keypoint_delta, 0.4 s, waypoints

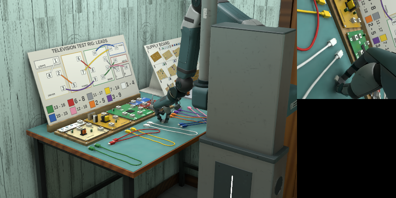R 69 682 1786, 13 94 32, -91 -1 41, 2, tips 15 34 125, 16 60 127, 6 43 74. Base. Camera 698, 0 31 95, 100 0 0

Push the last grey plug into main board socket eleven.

R505497521487512459499512462t501509498i501490497m500500496 B500500500
